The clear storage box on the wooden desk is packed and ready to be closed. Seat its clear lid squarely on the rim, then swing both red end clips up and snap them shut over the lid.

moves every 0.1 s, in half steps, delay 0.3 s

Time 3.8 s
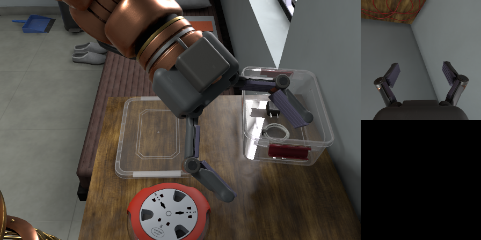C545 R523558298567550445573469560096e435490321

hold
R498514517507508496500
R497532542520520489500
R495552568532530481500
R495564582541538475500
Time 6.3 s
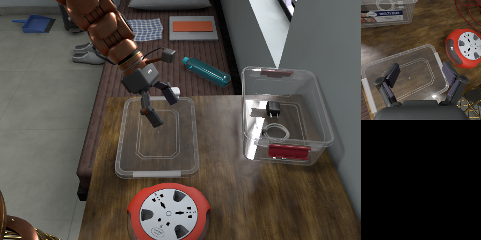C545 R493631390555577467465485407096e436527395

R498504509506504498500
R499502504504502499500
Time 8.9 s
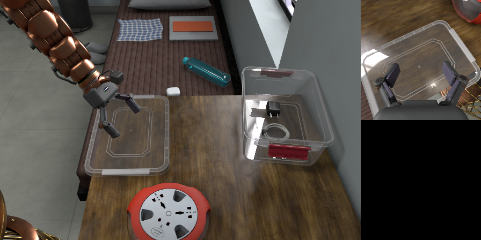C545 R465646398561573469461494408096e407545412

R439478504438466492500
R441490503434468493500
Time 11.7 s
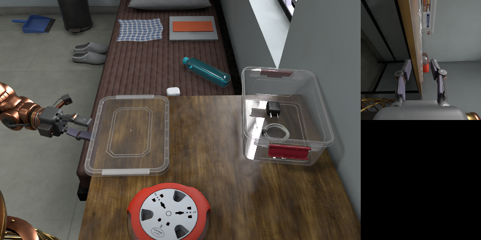C545 R438656400596500472500400500042e360599424

hold
hold
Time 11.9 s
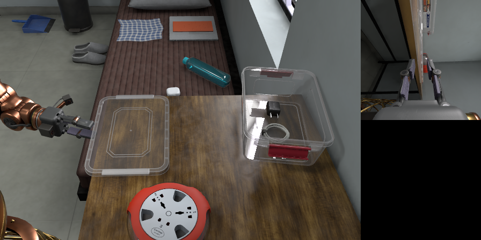C545 R438656400596500472500400500024e361599424

hold
R500496500500500500495
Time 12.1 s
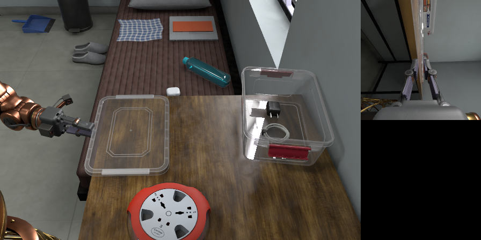C545 R438656400596500472500400500013e361599424

R502478499
R504454501
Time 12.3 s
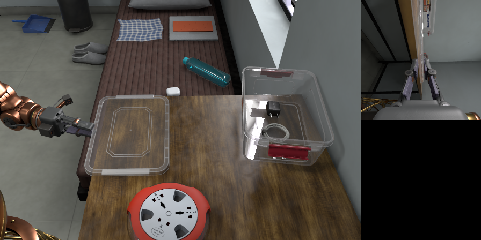C545 R438656400596500472500400500013e361599424

R515428500e503430495
R527408501500502500500
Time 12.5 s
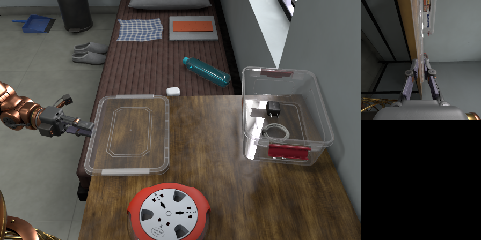C545 R438655400596500472501400500013e361599424

R537396500
R544392503500502500500
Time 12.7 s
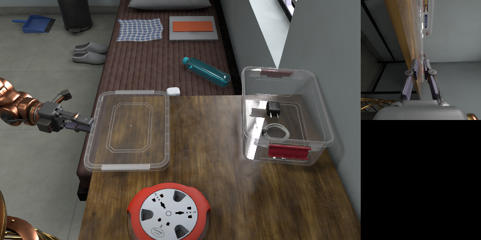C545 R439649400596501472501400500013e361594424

R563400502499504502500
R582416505499504504500
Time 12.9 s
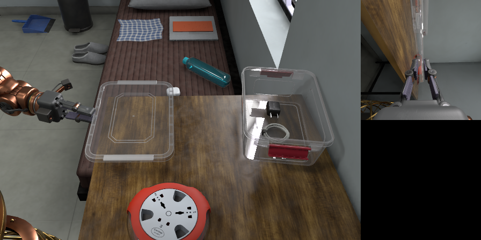C545 R442639400596502472502400499013e362585422

R599438505499504504500
R609458504500504506500
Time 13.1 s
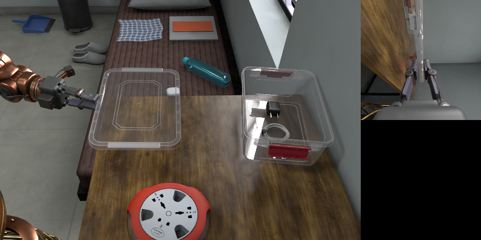C545 R447627400596503471503400499013e366572421

R615472504500504508500
R617476504500504508500
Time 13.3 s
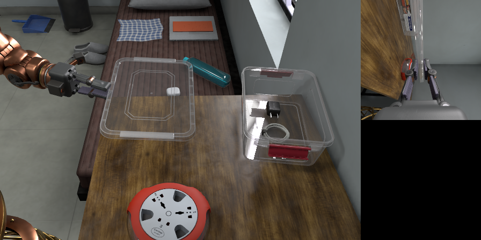C545 R457619400595506469506400499013e375562420

R619480505500504508500
R621484505500502508500
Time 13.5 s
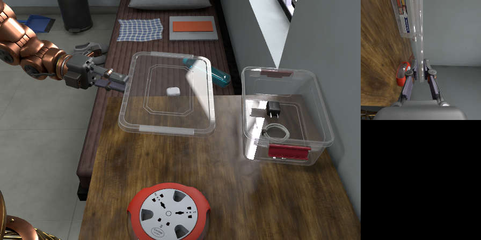C545 R469615401594509467509400499013e386555419

R621490505502502506500
R620496507503500505500
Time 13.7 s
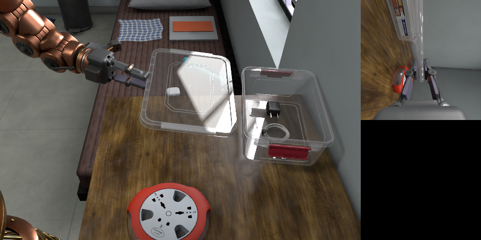C545 R481613401593512465512401499013e399551418

R620504507503500503500
R621506505503500503500
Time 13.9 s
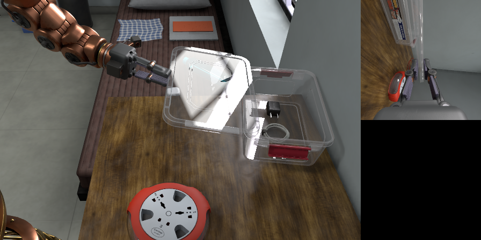C545 R494611402592515463516401499013e411548416

R622508507503500503500
R616508506504500501500
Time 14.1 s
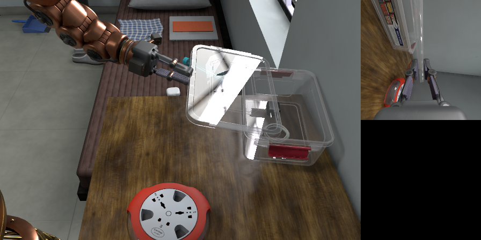C545 R507611402591517463518402497013e423547414

R593510506
R565506503502498499500
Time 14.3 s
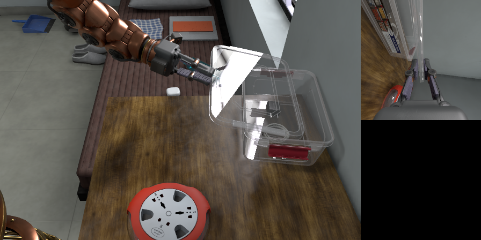C545 R520611403590519462519402496013e434548413

R536502503e517510495
R519502501e503508497
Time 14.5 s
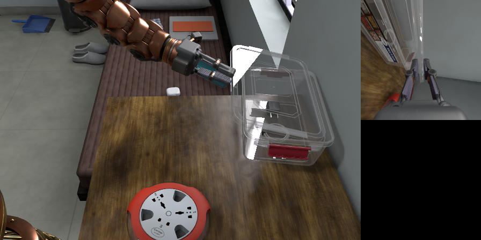C545 R532612404590520461519402494013e445550410

Re499508502
hold
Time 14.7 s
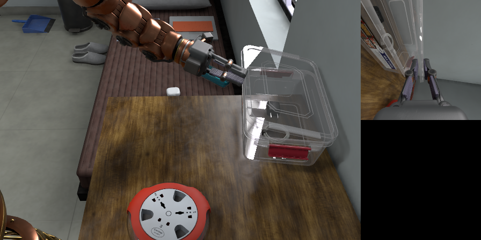C545 R538613404590520461520402494013e450552409

hold
hold
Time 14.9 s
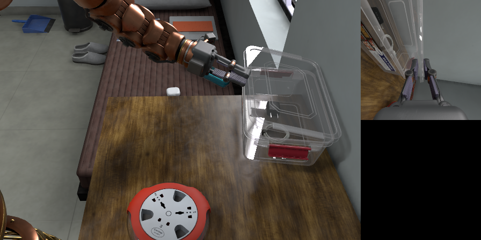C545 R539613404590520462520402494013e451553409

R503510503
R506518507
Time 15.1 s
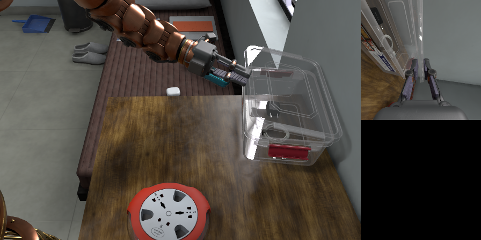C545 R539613404590520462520402494013e451553409

R503522505
R501520504
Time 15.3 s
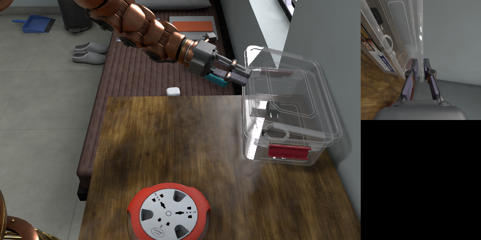C545 R539613404590520462520402494013e451553409

R498512507500502500500
R497504513500504500500
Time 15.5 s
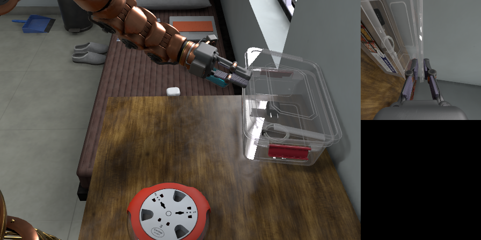C545 R540615405590520462520402494013e452555410

R498498515
R499500511499502498500
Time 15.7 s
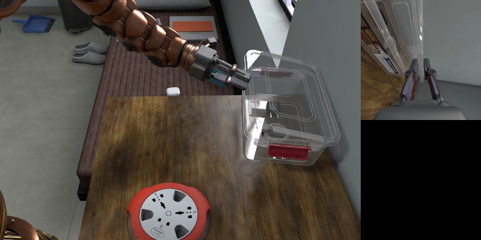C545 R540617405590520462520402494013e453557410

R498504507496500499500
R497508505492500500515
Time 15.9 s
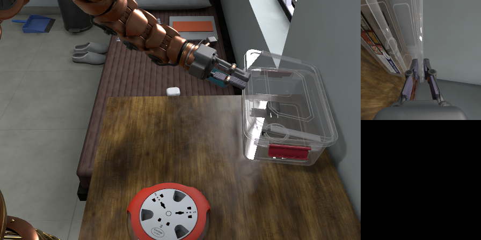C545 R540618407589521460520402494013e452558411

R499508502
R498504501498498501500
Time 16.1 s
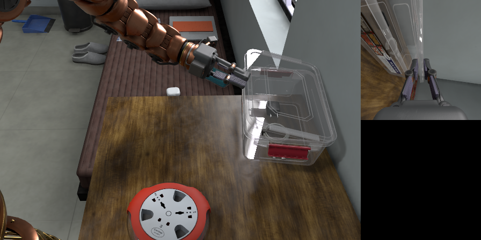C545 R540618408589520459519402494013e452559412

hold
hold
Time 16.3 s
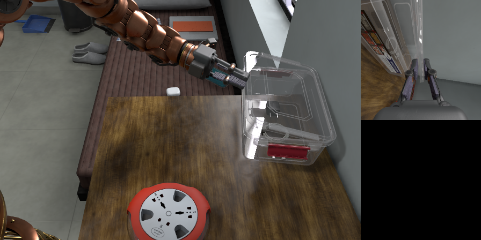C545 R539619408589519459520402497015e452560413

hold
R500502500501500502500
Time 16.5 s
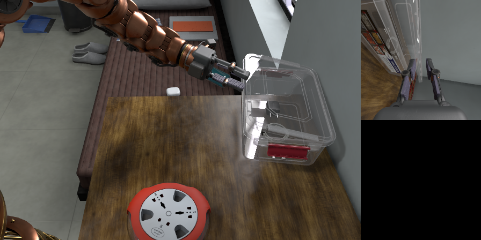C545 R539619408589519459520402498028e452561413

R496516501501500512500
R494530502502500522500
R494532502501500520500
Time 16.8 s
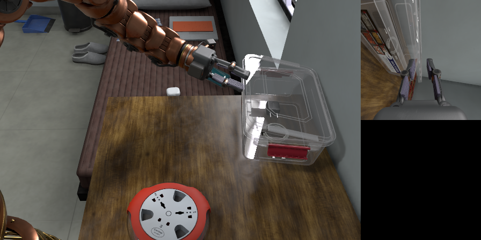C545 R539619408589519459520402498028e452560413

R496530499502500514500
R494524502
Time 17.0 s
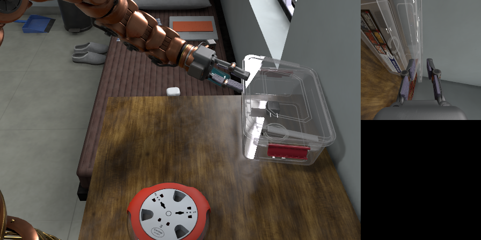C545 R539621408589522459523403497028e452560413

R492518502502500501472
R481508513512504497500
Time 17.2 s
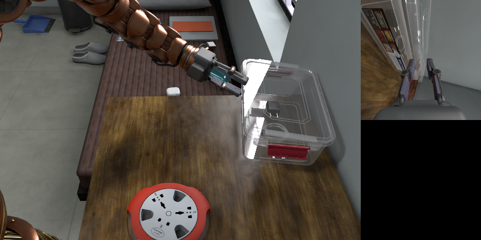C545 R538624408586529459531405497028e453559412

R472498526523508494500
R479498545541514489500
